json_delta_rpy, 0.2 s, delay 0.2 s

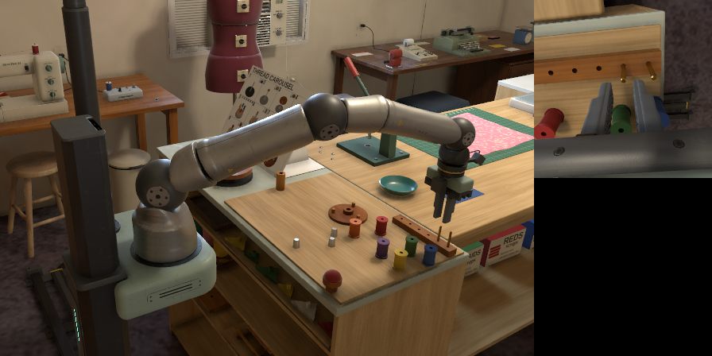R 689 -241 102, 0 0 -100, 0 -100 0, 20. Base. Camera -342 -1039 786, 48 76 -44, 85 -52 3

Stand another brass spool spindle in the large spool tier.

{}
